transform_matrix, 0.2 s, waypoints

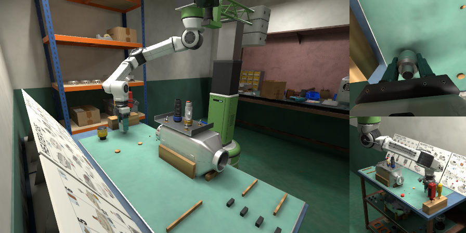R 745 -128 51, 0 0 -100, 0 100 0, 48. Base. Camera 1141 735 407, -65 -70 -30, -74 67 2
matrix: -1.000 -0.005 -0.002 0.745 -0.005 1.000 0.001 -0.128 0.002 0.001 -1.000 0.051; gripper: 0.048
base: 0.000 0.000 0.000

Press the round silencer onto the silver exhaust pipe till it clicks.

matrix: -1.000 -0.005 -0.001 0.745 -0.006 1.000 0.001 -0.128 0.001 0.001 -1.000 0.061; gripper: 0.038
